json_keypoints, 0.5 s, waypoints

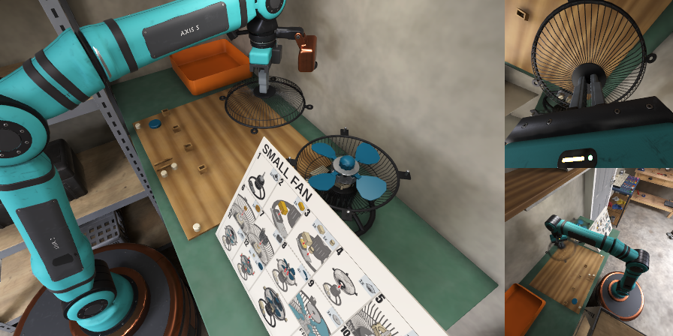R 744 51 219, 0 0 -100, 70 71 0, 9. Base. Camera 385 -523 637, 31 59 -74, 86 -51 -5
{"arm": {"points": [744.0, 50.3, 338.8, 734.1, 40.2, 218.8, 754.6, 60.9, 218.9]}, "base": [0.0, 0.0, 0.000]}

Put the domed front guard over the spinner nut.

{"arm": {"points": [761.0, -154.0, 380.4, 753.8, -161.7, 260.5, 767.4, -147.1, 260.4]}, "base": [-0.1, 0.0, 0.000]}
